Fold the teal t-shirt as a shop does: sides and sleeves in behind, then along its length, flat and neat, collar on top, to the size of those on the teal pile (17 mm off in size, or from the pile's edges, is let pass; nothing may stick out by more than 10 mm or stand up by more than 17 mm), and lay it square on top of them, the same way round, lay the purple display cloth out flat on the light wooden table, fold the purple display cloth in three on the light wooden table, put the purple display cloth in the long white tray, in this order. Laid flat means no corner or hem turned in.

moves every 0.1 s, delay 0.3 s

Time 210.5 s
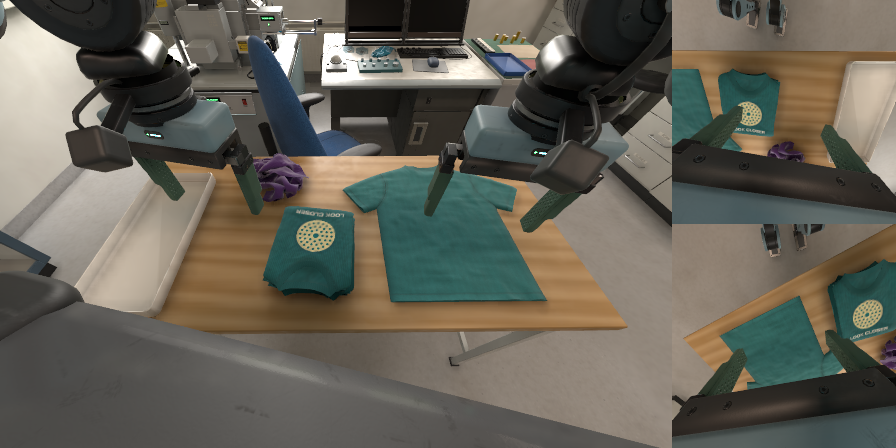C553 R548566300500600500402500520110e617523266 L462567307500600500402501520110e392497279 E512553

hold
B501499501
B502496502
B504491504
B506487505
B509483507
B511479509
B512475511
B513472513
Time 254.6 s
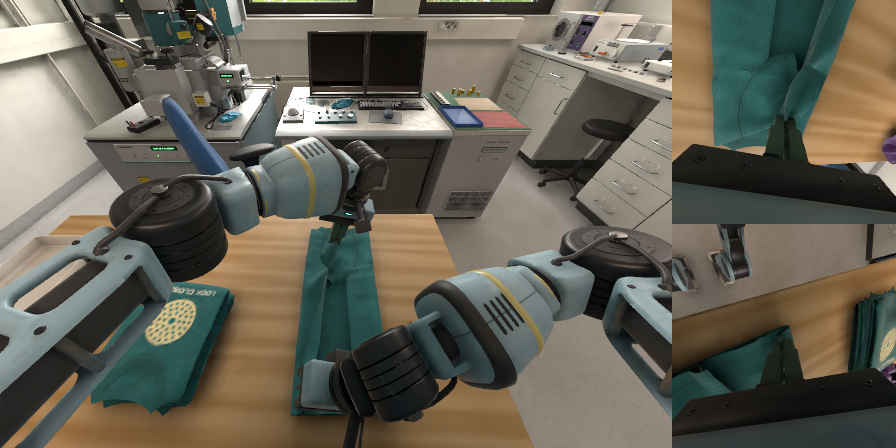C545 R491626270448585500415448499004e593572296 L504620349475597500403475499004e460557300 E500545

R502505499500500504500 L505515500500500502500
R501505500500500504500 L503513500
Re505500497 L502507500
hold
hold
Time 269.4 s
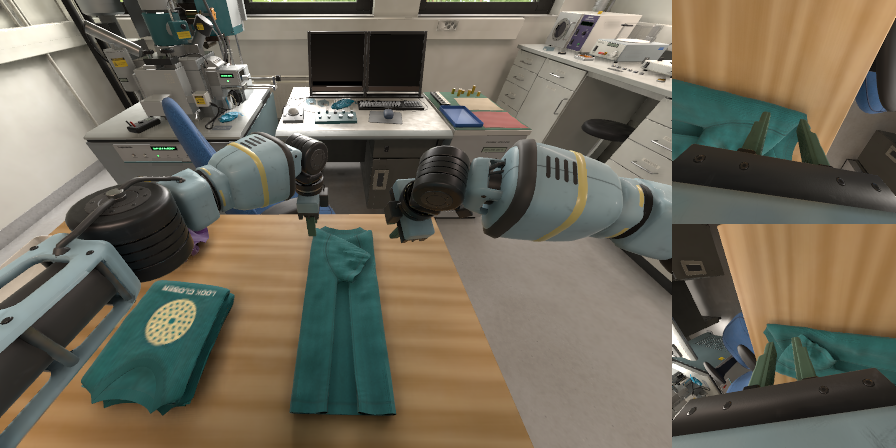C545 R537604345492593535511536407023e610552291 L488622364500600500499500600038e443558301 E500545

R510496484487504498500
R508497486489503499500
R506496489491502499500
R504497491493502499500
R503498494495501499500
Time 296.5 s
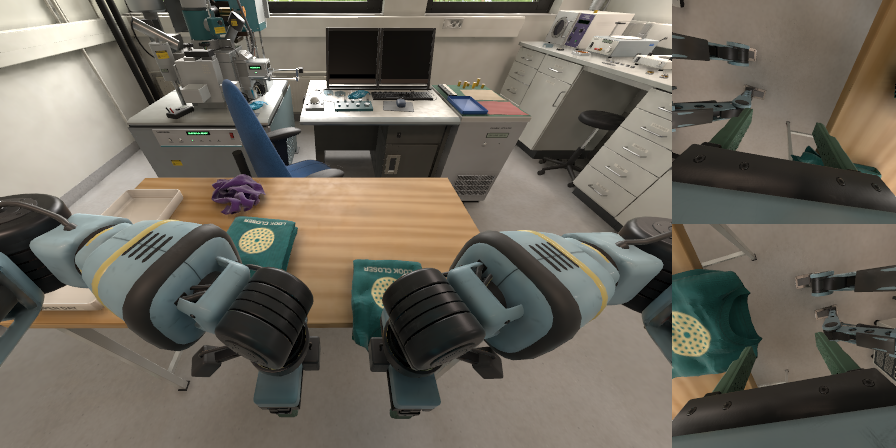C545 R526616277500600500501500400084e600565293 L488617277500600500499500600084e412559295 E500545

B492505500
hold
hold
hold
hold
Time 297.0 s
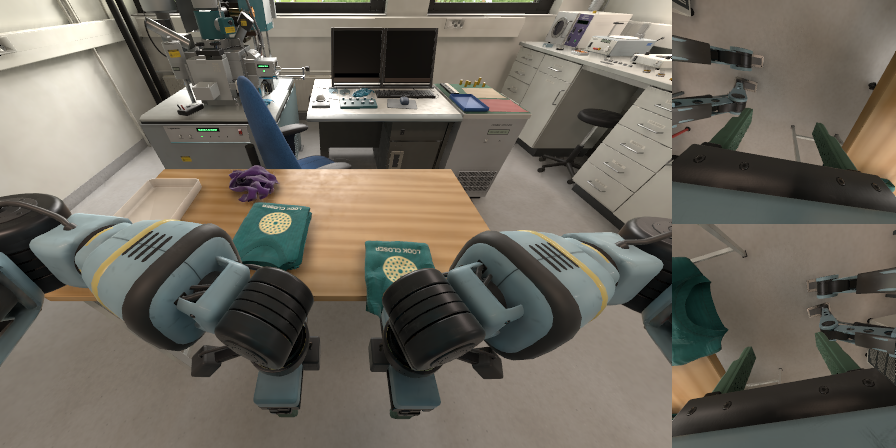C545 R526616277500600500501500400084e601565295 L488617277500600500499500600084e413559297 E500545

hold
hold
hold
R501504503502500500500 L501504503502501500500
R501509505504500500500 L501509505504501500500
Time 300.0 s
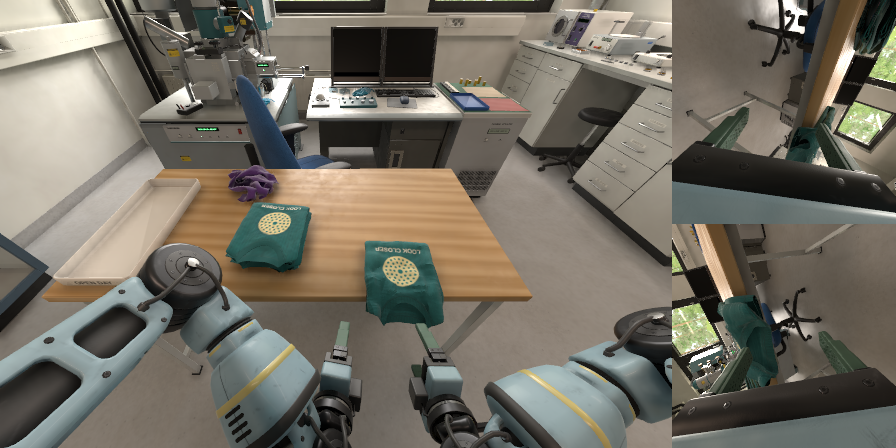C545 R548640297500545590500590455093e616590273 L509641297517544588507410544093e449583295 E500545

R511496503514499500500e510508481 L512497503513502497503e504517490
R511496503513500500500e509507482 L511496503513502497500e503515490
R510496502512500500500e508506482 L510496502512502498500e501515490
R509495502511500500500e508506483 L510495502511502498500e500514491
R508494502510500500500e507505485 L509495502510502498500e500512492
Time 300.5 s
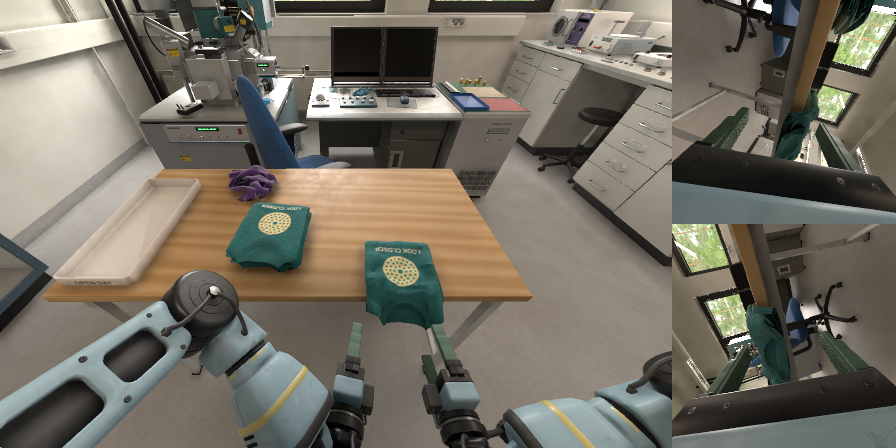C545 R555639299499519598500598481096e622595263 L516640299522519596503402519096e452593289 E500545

R508495501509500500500e505504488 L508495501509502498500e501510493
R507495501509500500500e504502490 L508495501508501498500e502507494
R506495501508500500500e503502492 L507495501507501498500e502506495
R505495501506500500500e503502493 L506495501506501499500e501505496
R503497501504500500500
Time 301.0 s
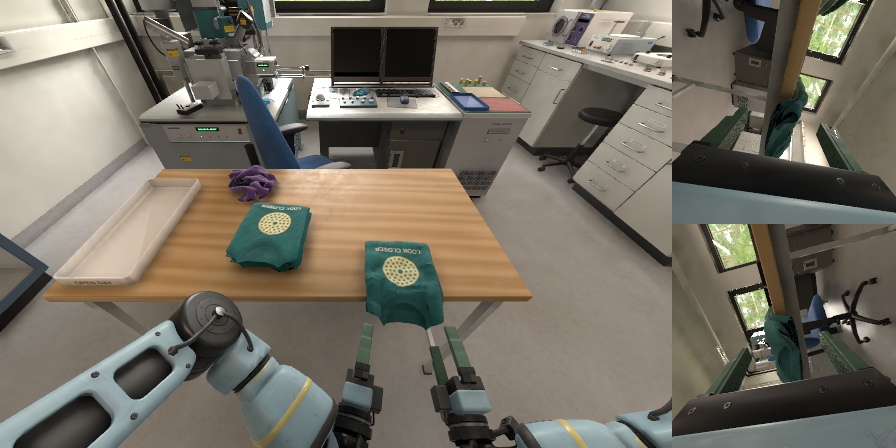C545 R559636300500500600500600500096e625597256 L521637300525499597500400499096e452599285 E500545

R501499500
hold
hold
R499500508e501500497 L501500507e495503499
R499500516e502501496 L503500515e490505498
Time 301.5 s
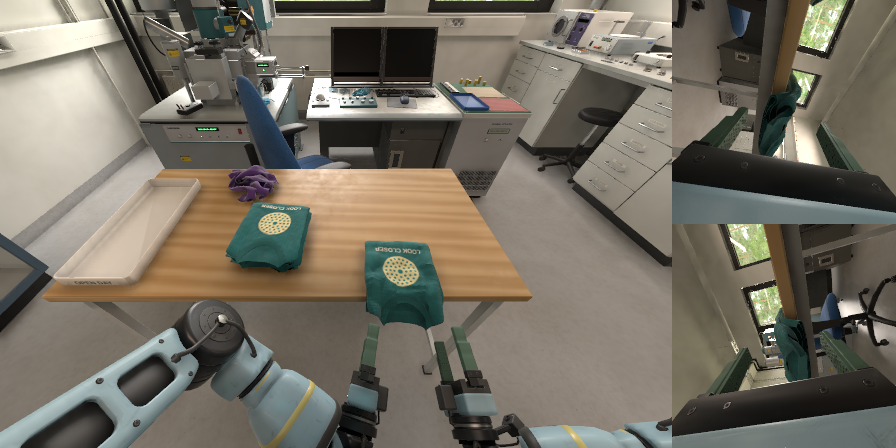C545 R561635300500492600500600508096e626598254 L523635300526493596498400493096e453600284 E500545

R499500523 L504501521e488506497
R499500526 L505500523e489505497
R499500528 L505500525e490504498
R498500527 L505500525e492505497
R498500524 L504501522e492506496
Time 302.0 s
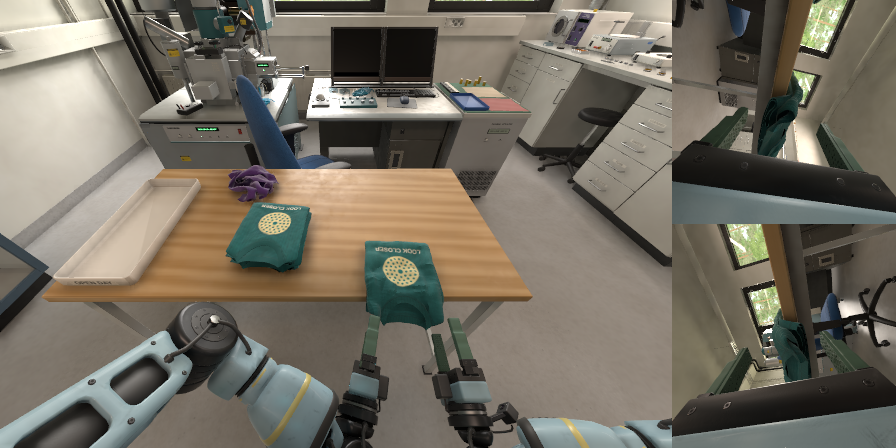C545 R561635308500492600500600508096e626597255 L524636307526493596498400493096e448602283 E500545

R499499519499500500470 L503499517500500500470e494505496
R500496511 L502496509e495502498
R500493503500500500466 L501493502500501500462
R500494497 L500494497
R500495494499500500484 L500495495499500500481
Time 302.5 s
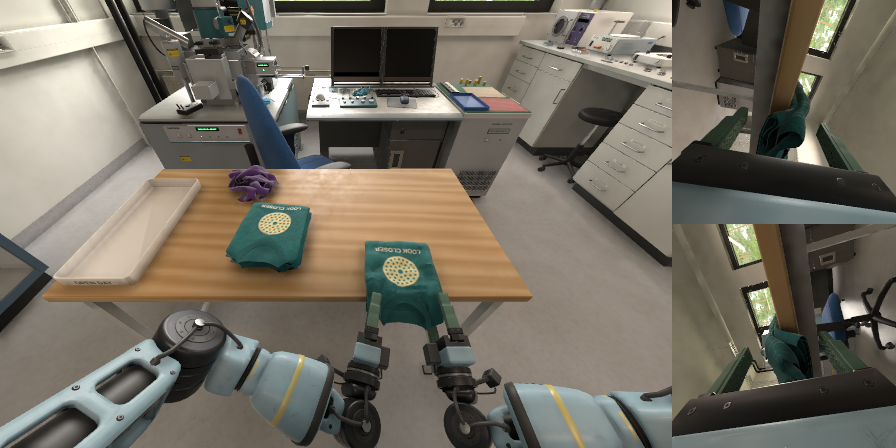C545 R560634320500492600500600508079e625596259 L527635318526493596498400493082e445604281 E500545

R500496494498500500500 L500496494
R500497495497500500491 L500496495498500500491
R500497496497500499500 L500497496497500501500
R500497498498500500493 L500497499497500501493
R500498503498500500500 L500499503498500501500
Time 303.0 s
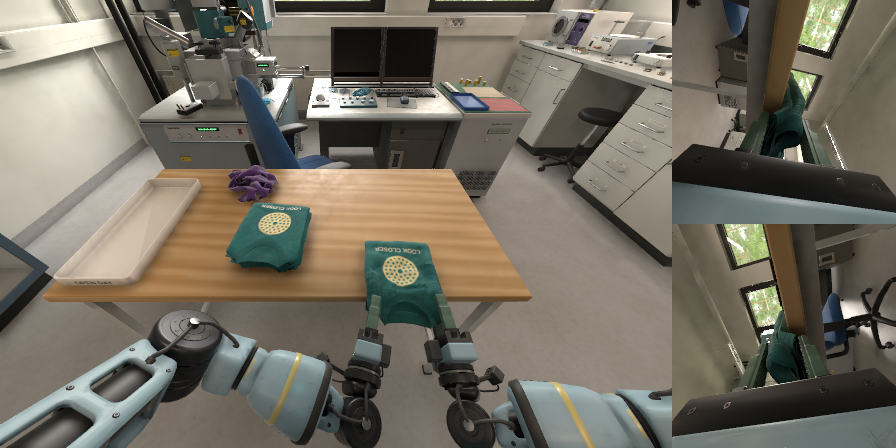C545 R560631318500494600500600506035e626594258 L527632316526494596498400494035e444604282 E500545

R500499507497500500497 L500499506498500501497
R500499508 L500499508498500500500
R500500508499500500500 L500499508498500500500
R500500505499500500500 L500500505
hold
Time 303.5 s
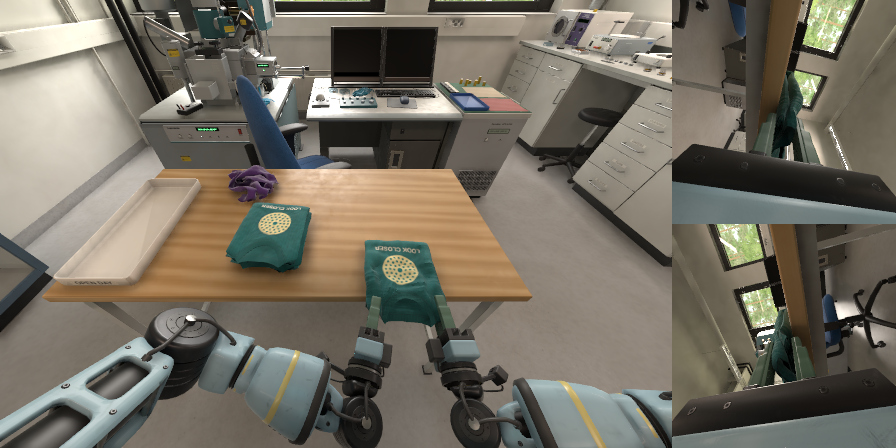C545 R560630319500499600500600501023e627593258 L527631317526499596500400499023e442603283 E500545

hold
R500500500500500500503 L500500500500500500503
R500501500500500500493 L500500500500500500493
R500502500500500500490 L500501500500500500490
R500502500500500500491 L500502500500500500490
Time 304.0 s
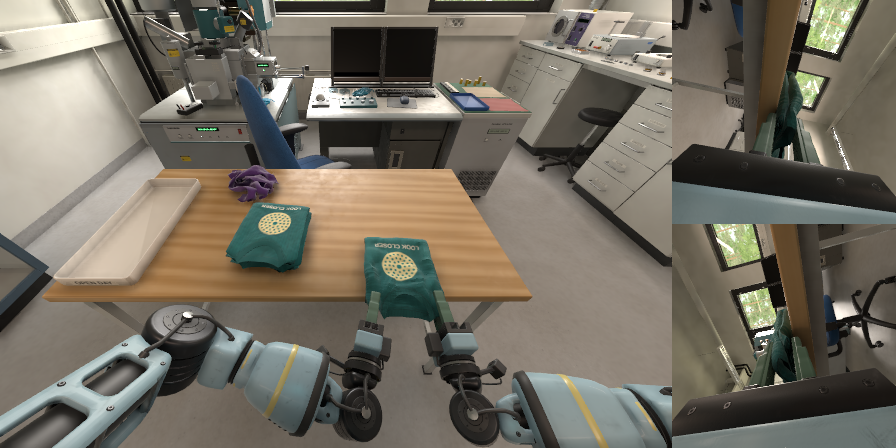C545 R560630321500500600500600500023e627592259 L527631319526500596500400500023e442603283 E500545

R500503500 L500503500500500500495
R500503500 L500503500
hold
hold
R500500500500500500495 L500500500500500500495
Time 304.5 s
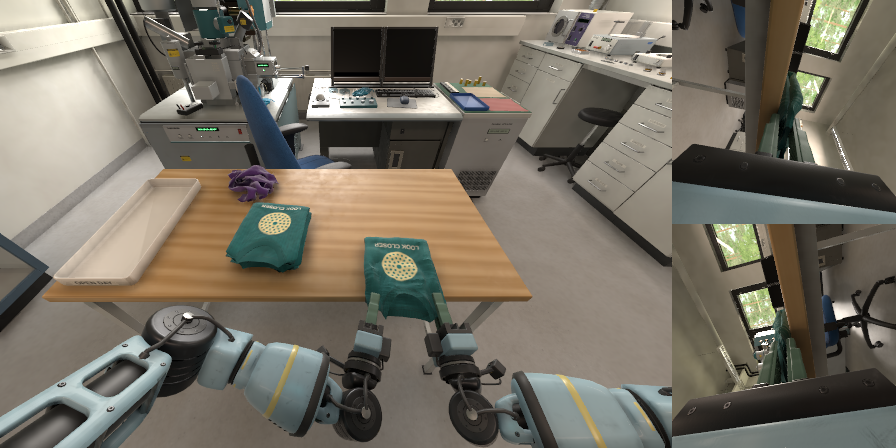C545 R560631321500500600500600500009e627593259 L527632319526500596500400500011e442603283 E500545

R500500500500500500495 L500500500500500500495
L500501500
hold
hold
hold
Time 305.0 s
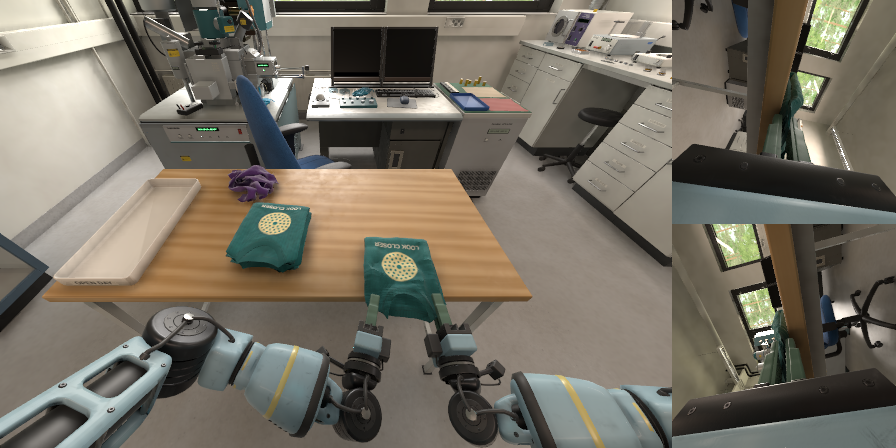C545 R560632321500500600500600500007e627593258 L527633319526500596500400500008e442603282 E500545

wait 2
R500495501498500500500 L500494501498500501500
R500489501496500500500 L500488501496500501500e498491507
R500484502495500500500 L500484502495500501500
R500483502495500500500 L500483502495500502500
R500480504494500500500 L500480504494500502500
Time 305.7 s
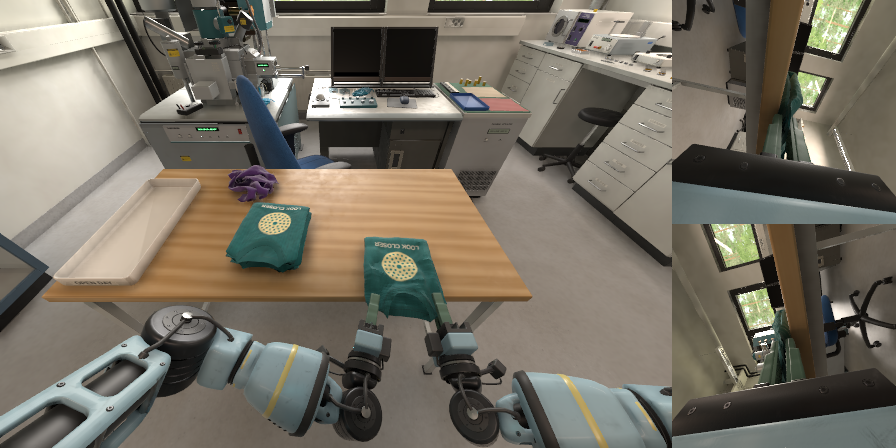C545 R560629321500503600500600497007e628591258 L527630319527503596501400503008e442601284 E500545

R499478505493500500500 L499479505493500502500
R498476507492500500500e506483506 L499476507493500502500
R499475508492500500500e505482508 L498475508493500502500e495483511
R498473510492500500500e505481508 L498473510492500502500e495481512
R498472512491500500500e503481509 L497472511491500502500e495481511
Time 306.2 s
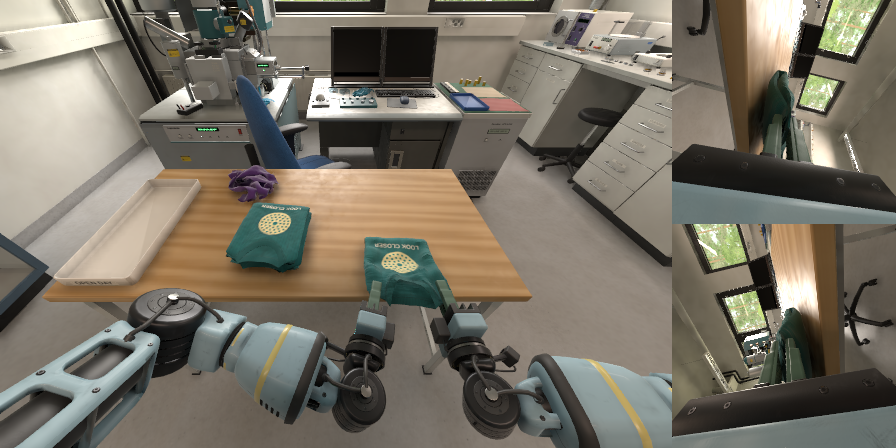C545 R559619323499515599500599485007e632584259 L526620321526515595504401515008e438595288 E500545

R496472513491501500500e501481511 L497471512491500502500e494480510
R495471514491501501500e499481513 L496471514491500503500
R495471516491500501500e497480514 L494470516492500503500
R494472517491500500500e496480515 L493471517492500502500
R492472518491500500500e493480517 L493472518492500502500
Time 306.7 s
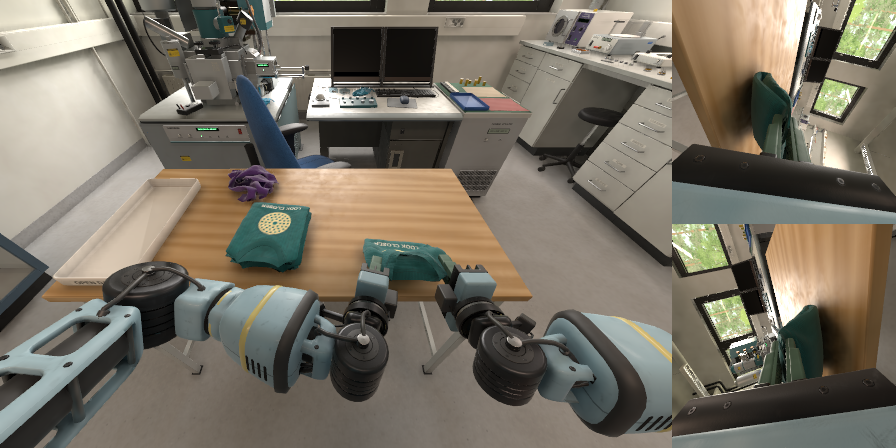C545 R558603330500531595500595469007e633574265 L525604328525531592508405530008e435585294 E500545

R491472518492500500500 L492473518492500502500
R490475518492500500500 L490475518492500502500
R490477518493501500500 L489475518493500502500
R488479518493501500500 L488478519494500502500
R487481518494500500500 L487481518495500502500
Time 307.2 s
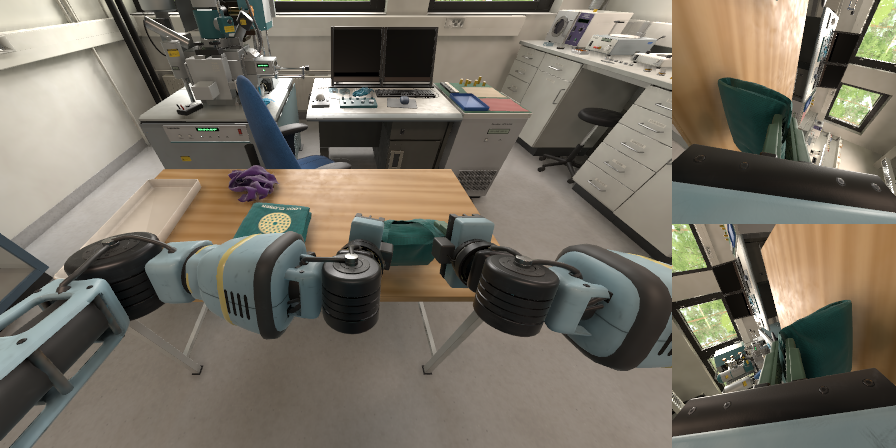C545 R553589339500545589500589455007e629564274 L521590337524545586512411544008e431574298 E500545

R487483517495500501500 L486483517495500501500
R487485515496500501500 L486484516496500501500
R486487514496500500500 L486487514496501501500
R486489513497501500500 L485490513497501501500
R486492512497501500500e485491513 L486491512498500500500
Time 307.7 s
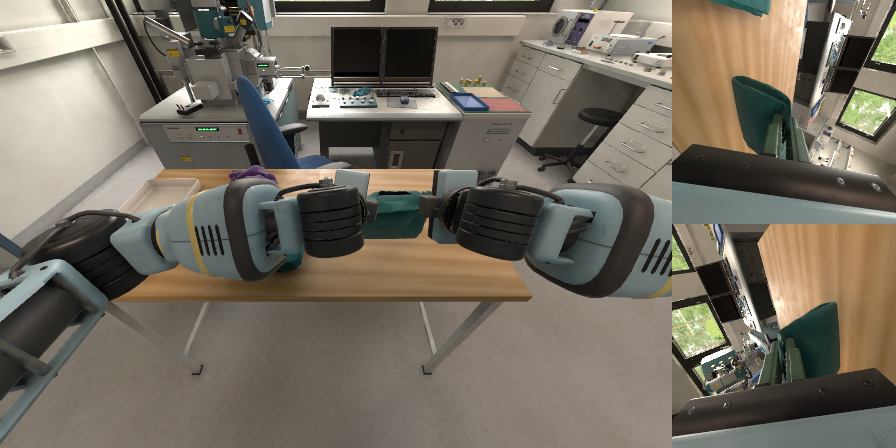C545 R546579348500554584500584446007e621558283 L514580347523554581515416552008e425566299 E500545

R487493511 L487493511498500501500
R488495509499500500500 L488495509
R489496507499500500500 L489496508499500500500
R493498504 L493498504
hold
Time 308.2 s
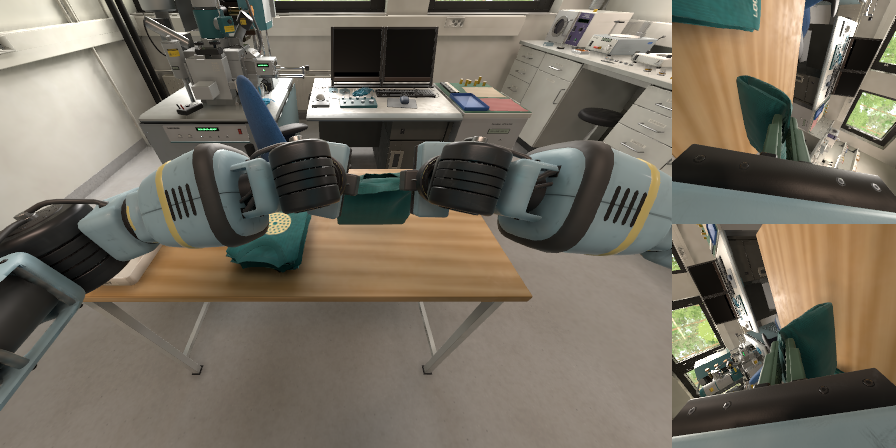C545 R539574354501558582499582442007e613554289 L506575353523558578516418555008e420562298 E500545

hold
L500500500
hold
hold
hold
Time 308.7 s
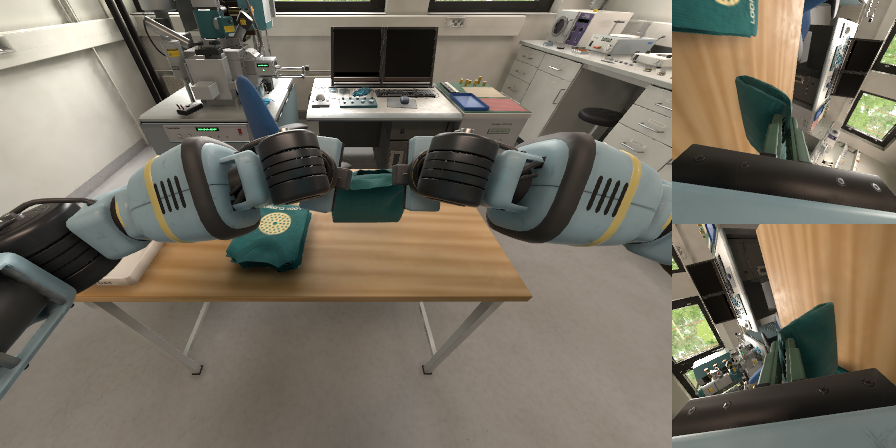C545 R537574355501558582499582442007e611554291 L504575354523558578516419556008e418562298 E500545

L500500501
hold
hold
hold
hold
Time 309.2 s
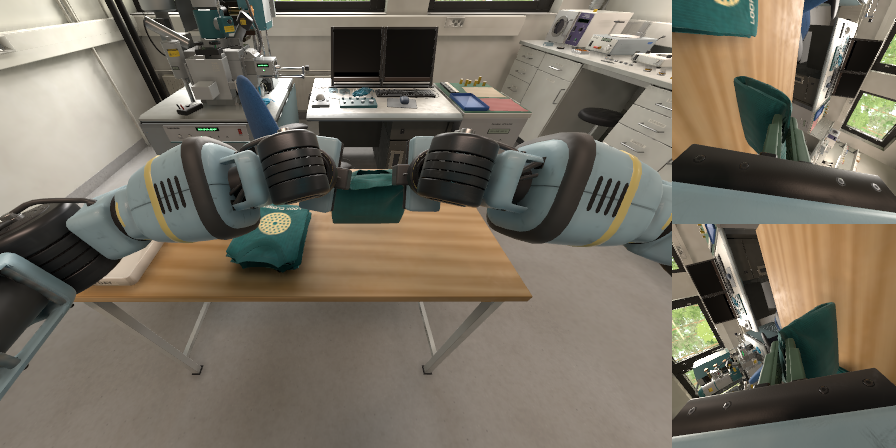C545 R537574355501558582499582442007e611554291 L504575354523558578516419556008e418562298 E500545

hold
hold
hold
hold
hold
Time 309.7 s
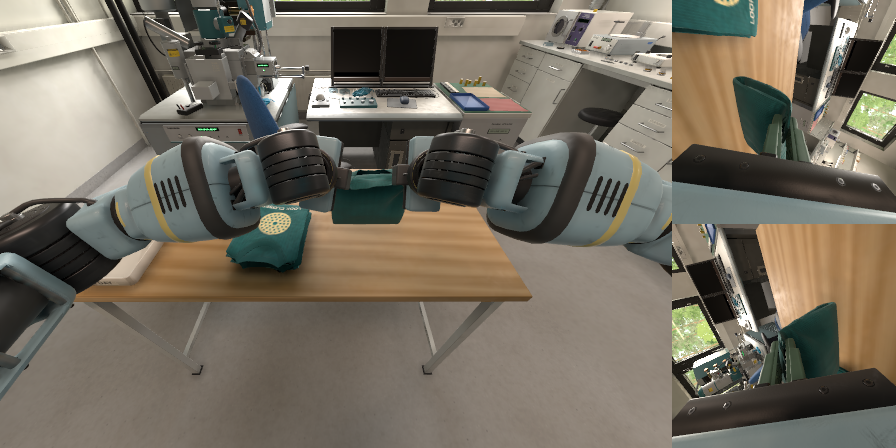C545 R537574355501558582499582442007e611554291 L504575354523558578516419556008e418562298 E500545

hold
hold
R484499508 L483499508e484497496
R467497517501501500500 L467498516501501500500e470497491
R458497521502501500500 L458497521502501500500e465500487
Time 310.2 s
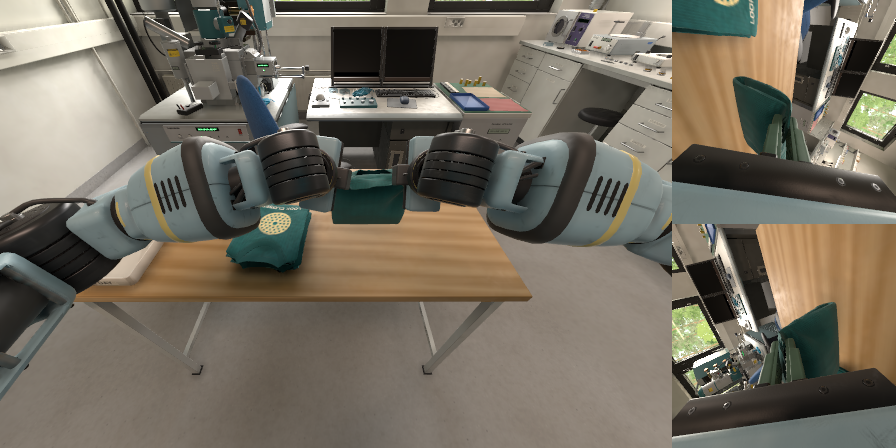C545 R537574355501558582499582442007e611554291 L504575354523558578516419556008e418562298 E500545

R460497520502501500500 L460498521502501499500e468501486
R464498519502501500500 L463498521502501499500e473500487
R466499519502500500500 L465499520502501500500e475500487
R466499520503500500500 L466499520502500500500e478499488
R467499520503501500500 L467500520502500499500
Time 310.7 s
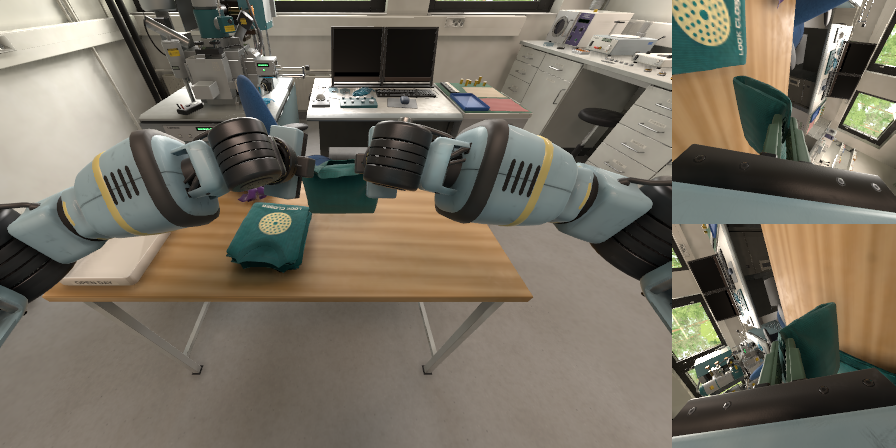C545 R518573365502556583498583444007e591553300 L485574364524555580516417553008e403562291 E500545

R469500519 L468500520502501499500
R471500518502500500500 L470501519502501499500
R473502518502500500500 L472502518502500500500
R475503517502500500500 L474502518502500500500
R476503516502500500500 L476502517
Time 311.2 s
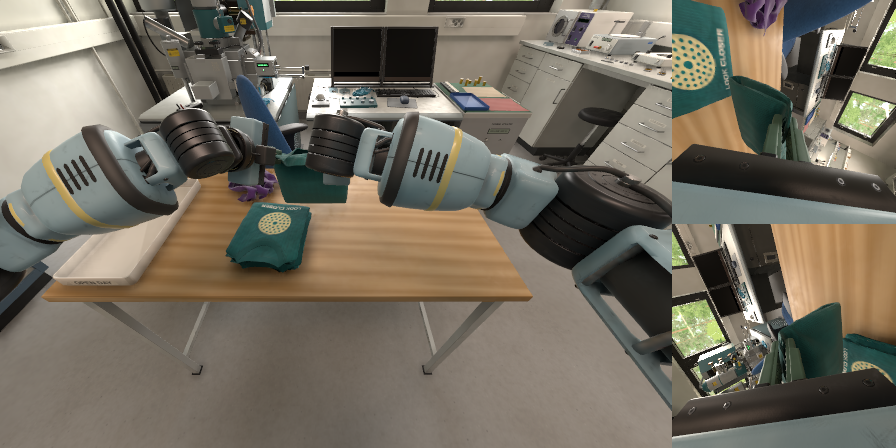C545 R501572375503552585498585448007e572553303 L468573375526552581516415550008e393562285 E500545

R478504515502501500500 L478504515502501499500
R480505513502501500500e473498497 L479505514
R482506512502500500500 L481506513
R484505511 L484506511501500500500
R486508509501500500500 L486508510502500500500
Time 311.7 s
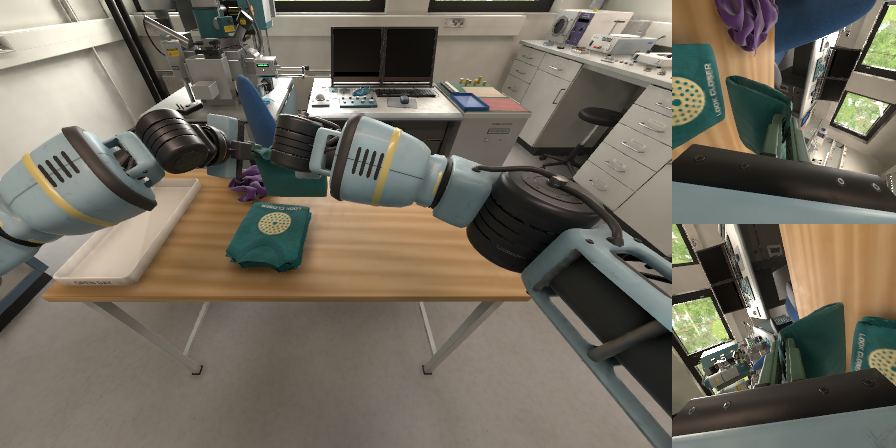C545 R488575384504549587498587451007e555553302 L455575383527549583515413547008e389563282 E500545

R488508508 L488508508
R490510506501500500500 L490509506
R493510504 L493511504
R495511501 L495511501
R497507494501500500500 L497507494501500499500
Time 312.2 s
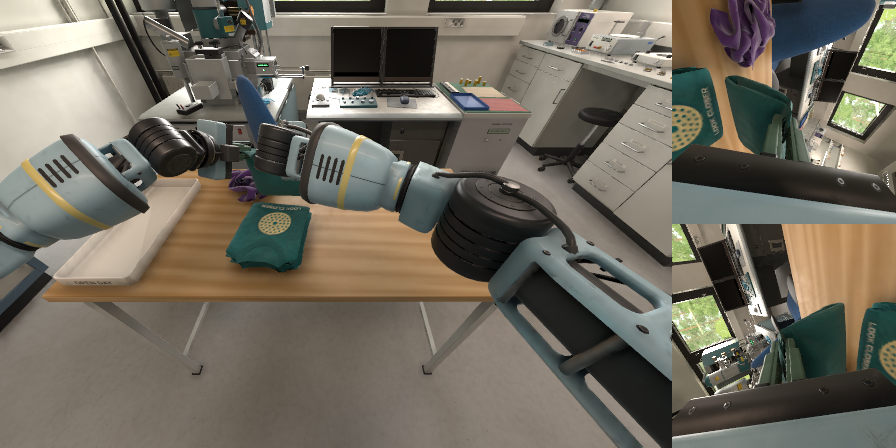C545 R481579388504548588498588452007e545554300 L448580388527547584515412545008e388564281 E500545

R498504486502500500500 L497503487502500499500
R498502481502500500500 L498503482502500499500
R498503479502501500500 L498503479502500500500
R498506477503501500500 L498506477503500500500
R497508475503500499500 L497507475503500499500
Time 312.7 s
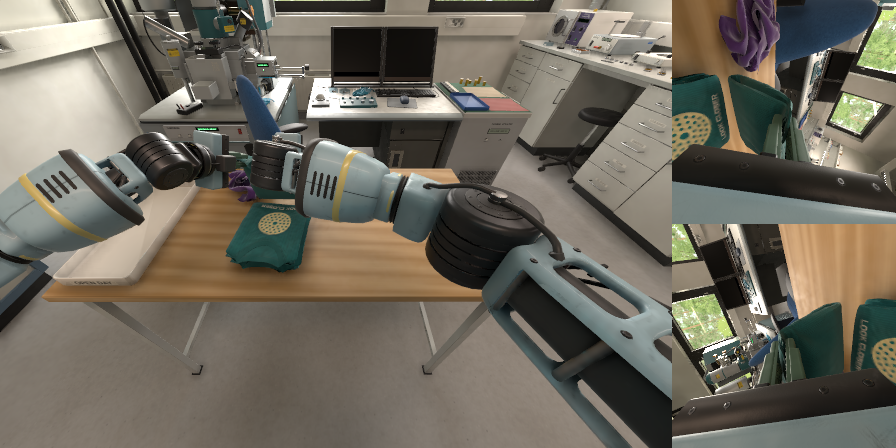C545 R479582384504545589498589455007e546557300 L446583384528545585514411543008e384567276 E500545

R497511474503500499500e507505501 L497511474503500499500
R497513473503500500500 L497513473503500499500
R497516474503500500500 L497517473504501499500
R497519474503500500500 L497518474504501499500
R497522475504500500500 L498522476503500499500
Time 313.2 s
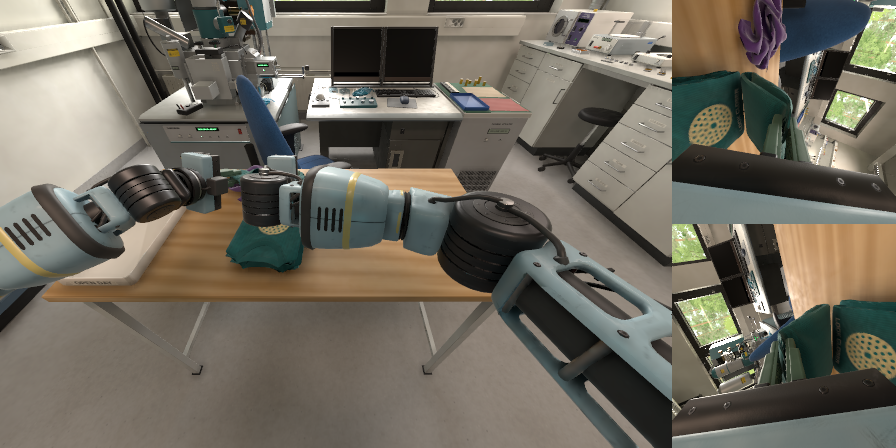C545 R478587370504540591498592460007e550561301 L445588370528541587513409538008e376571266 E500545

R497523477504500500500 L498523478504500499500
R498526480504501499500 L498526480504500499500
R498526482504501499500 L498526482503500499500
R498526485503500500500e496513495 L498527485503500499500e498513484
R499526488503500500500 L499526488503500499500e500513486
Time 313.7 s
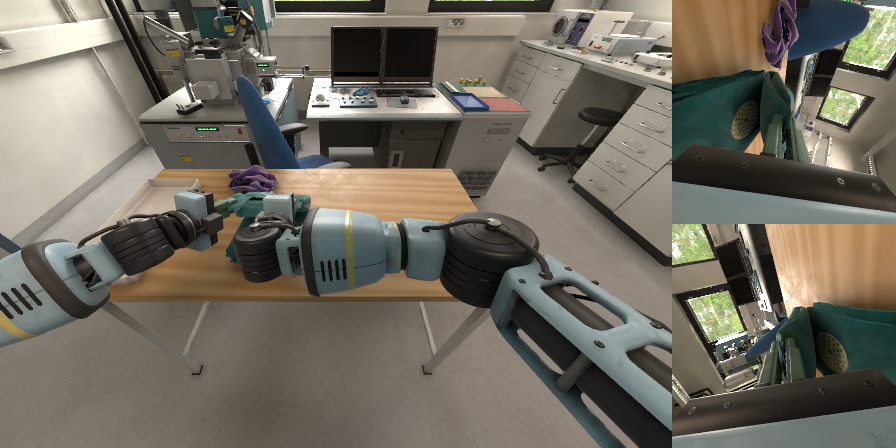C545 R476599358505534594498594466007e550569299 L443599358530534589511406532008e372578255 E500545

R499525491503500500500 L499525491503500499500
R499523493503500500500 L499523493503500499500
R499519495 L499520495503500499500
R500516497502500499500 L499517497
R500510498 L500509499
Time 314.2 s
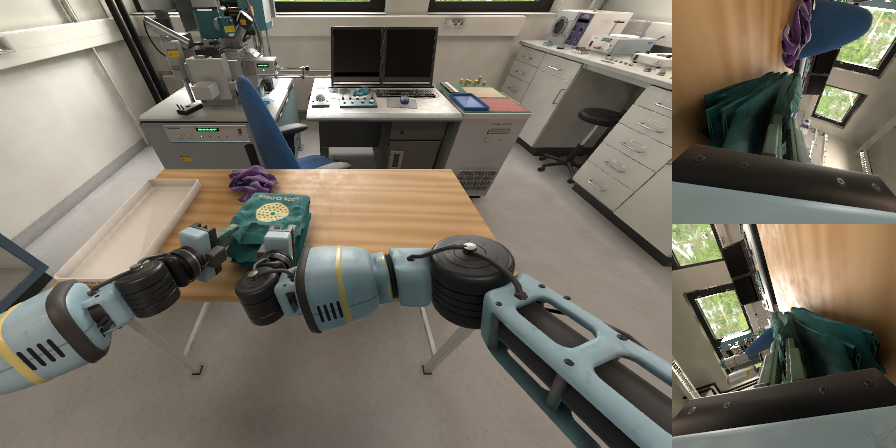C545 R476612351505528596498596472007e548577296 L443613352530528591509404527008e372587247 E500545

L500503500
hold
hold
hold
hold
hold
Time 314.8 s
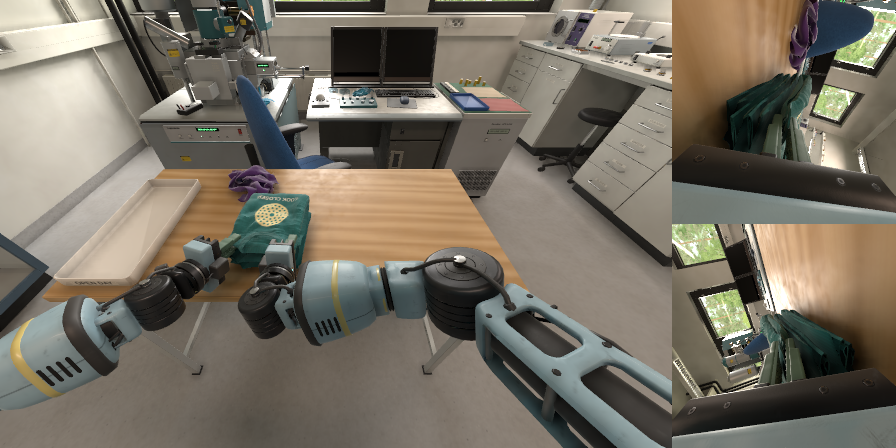C545 R476617351505527596499596473007e547580295 L443618351530527591509404526008e373590245 E500545

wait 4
R500501498501500500500 L499501499501501500500
R499502496502501500500 L499502497502501499500
R498503494503501500500 L499503496503501499500
R498503493503501500500 L499503495503502499500
R499503494503502500500 L499503495503502499500
R499502495503502500500 L499503496503501499500
R499502497
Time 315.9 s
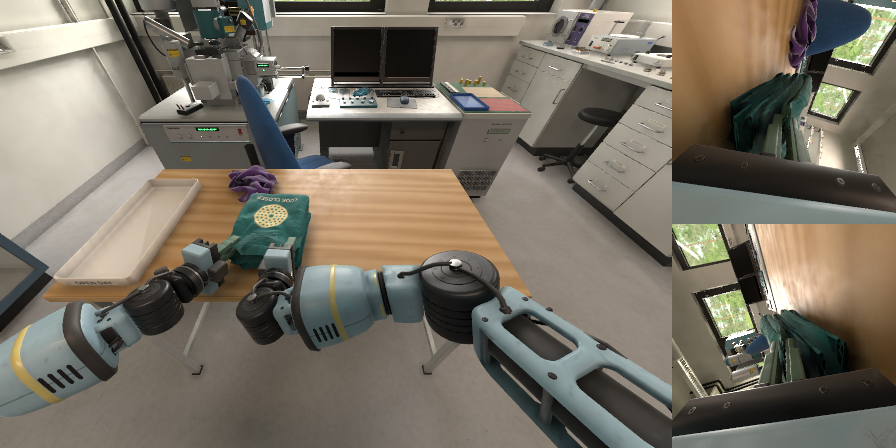C545 R475618348506523597499597477007e546582294 L442619349533523592508403522008e373592242 E500545

hold
R500500500
L500500499
hold
hold
hold
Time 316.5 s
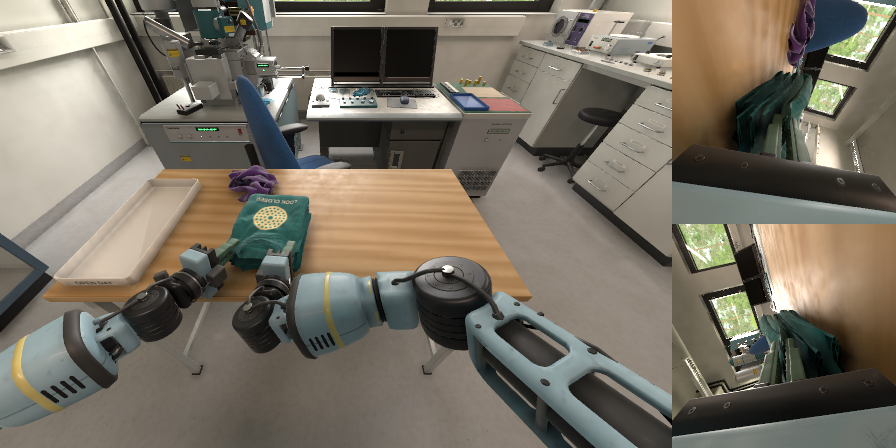C545 R475619347508521597498598479007e544583293 L442620348534521592507402519008e374594240 E500545

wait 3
R498501499500501500500 L498501500500501500500
R496502498500502500500 L496501501500502500500
R496501498 L496501500500502500500
R498500499
hold
hold
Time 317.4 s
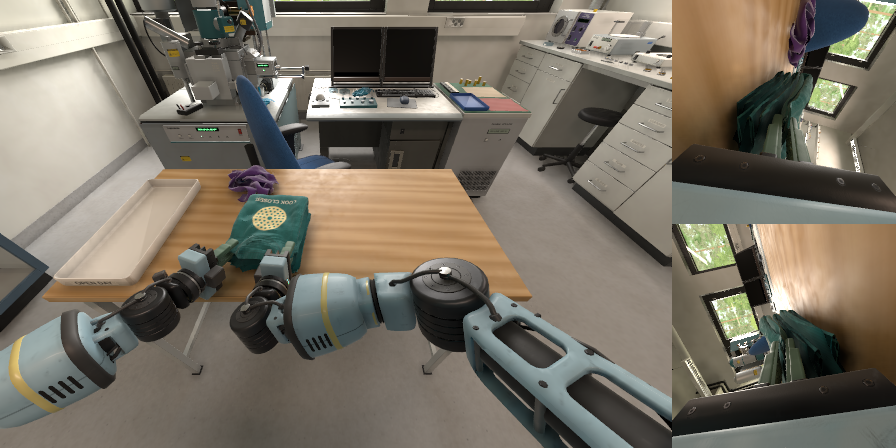C545 R474619346510521597498598479007e542583292 L441620348535521591508402519008e373593240 E500545

R500495501500500500523 L500495501500500500522
R500490502 L500491502
L500492502
R500498499 L500497500
R499499493 L498498493
